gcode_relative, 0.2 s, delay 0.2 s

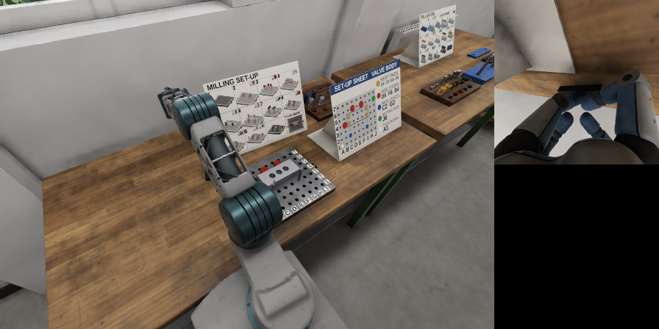R 823 -138 888, 40 -40 -82, 81 58 11, 0, tips 0 1 157, 21 0 124, 0 21 124, -21 0 125. Base. Head -31 49. Camera 6 122 1545, 57 -34 -75, -52 -86 0

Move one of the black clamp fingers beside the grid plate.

G91 G1 X-10.6 Y20.1 Z0.3 A0.0 B0.0 C0.0 S3.7
